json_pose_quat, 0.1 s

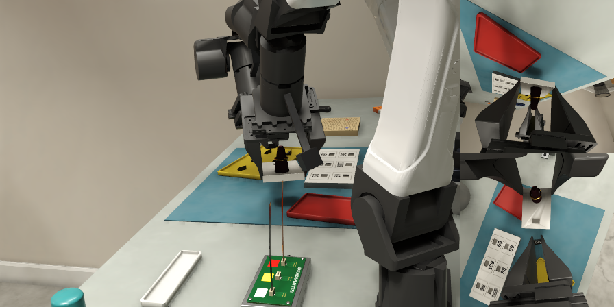R 297 -2 87, -28 44 -85, 81 58 3, 14. L 249 91 68, 22 -47 -86, 92 39 2, 59. Camera 36 765 298, 39 -88 -27, -92 -38 -8
{"right": {"position": [0.297, -0.002, 0.087], "rotation": [0.234, -0.435, -0.858, -0.139], "gripper": 0.014}, "left": {"position": [0.249, 0.091, 0.068], "rotation": [0.228, 0.533, 0.803, -0.140], "gripper": 0.059}}

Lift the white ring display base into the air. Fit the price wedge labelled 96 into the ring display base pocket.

{"right": {"position": [0.290, 0.007, 0.094], "rotation": [0.253, -0.464, -0.837, -0.143], "gripper": 0.013}, "left": {"position": [0.241, 0.091, 0.072], "rotation": [0.238, 0.496, 0.825, -0.128], "gripper": 0.049}}
